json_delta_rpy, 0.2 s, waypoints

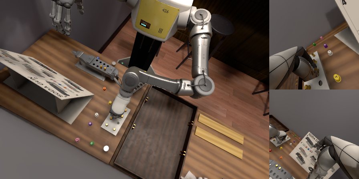R 514 -258 374, 0 0 -100, 100 0 0, 104, tips 9 -10 133, 25 112 135, 7 113 135, -11 113 131. L 679 1 45, 0 0 -100, -100 0 0, 1, tips 16 -37 134, 17 -62 136, 7 -47 80, -11 -43 71. Base. Camera 882 40 766, -46 1 -89, -34 92 19

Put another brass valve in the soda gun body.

{"right": {"position": {"x": 0.1, "y": 0.0, "z": 0.0}}, "left": {"position": {"x": -0.1, "y": -0.1, "z": -0.2}, "grip": 0.00, "thumb": {"thumb_x": 1.0, "thumb_y": -16.0, "thumb_z": -6.0}, "index": {"index_x": 3.0, "index_y": 19.0, "index_z": -7.0}, "middle": {"middle_x": 0.0, "middle_y": 0.0, "middle_z": -3.0}, "ring": {"ring_x": 0.0, "ring_y": 0.0, "ring_z": -3.0}}, "base": {"forward": 0.2, "left": 0.0, "turn_left": 0.0}}
